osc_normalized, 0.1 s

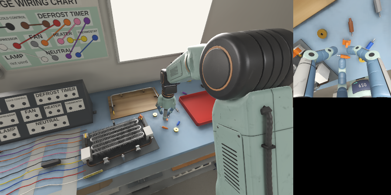R 463 -51 66, 1 0 -100, -83 -55 -1, 24, tips 0 -20 147, 17 10 146, -17 10 146. Base. Camera 54 184 633, 69 -22 -69, -30 -95 0

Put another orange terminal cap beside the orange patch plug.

[0.048, 0.130, 0.014, 0.001, -0.003, 0.135, 0.66, 0.000, 0.000, 0.000, 0.000, 0.000, 0.000, 0.000, 0.000, 0.000, 0.000, 0.000, 0.000]
